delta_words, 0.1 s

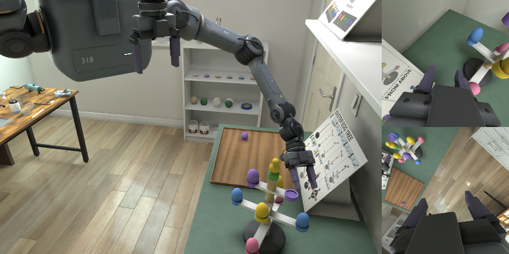R -90 215 734, 0 100 0, -85 0 -52, 94. L 397 675 790, 10 63 -77, -99 0 -13, 50. Base. Camera 816, -1 48 88, 100 1 0

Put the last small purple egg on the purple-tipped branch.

R right 0 tipaway 0 L left 11 down 5 away 48 ccw 10 B500500500
